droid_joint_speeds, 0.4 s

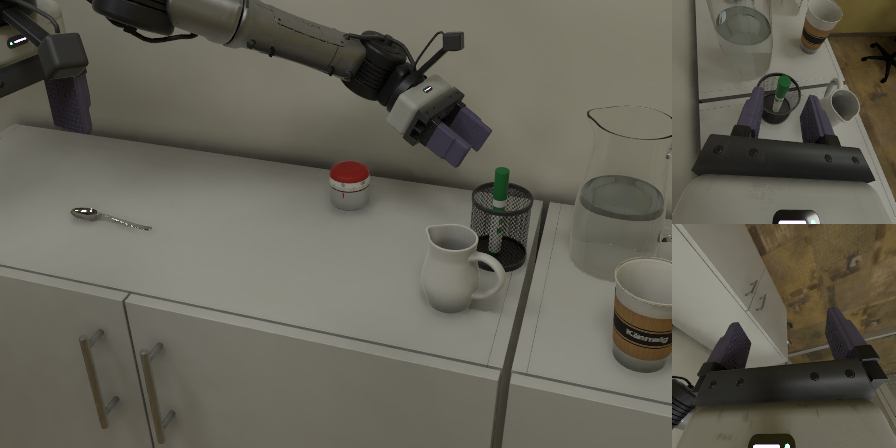R joints 108 20 -103 77 -72 88 -126, 601 -89 369, 0 0 -100, 0 -100 0, 94. L joints 83 -1 117 57 156 53 -105, 758 462 162, 89 -8 -44, -8 -100 0, 47. Torso joints 381. Camera 1129 -443 652, -46 71 -54, 85 53 -2

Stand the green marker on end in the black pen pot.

[0.00, 0.00, 0.00, 0.00, 0.00, 0.00, 0.00, 0.00, 0.21, -0.12, 0.00, 0.42, -0.11, 0.22, -0.02, 0.00, -0.002]
